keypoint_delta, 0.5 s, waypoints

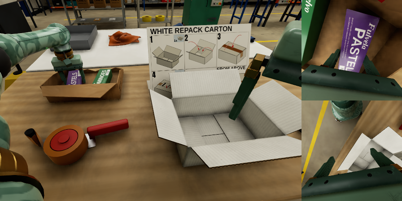R 177 158 121, 0 100 0, -79 0 61, 110. L -364 396 594, -1 100 0, -95 -1 -30, 69. Base. Head 38 41. Camera 420, 0 66 75, 100 0 0

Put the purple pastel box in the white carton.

R500500500 L500500500509499503491499497
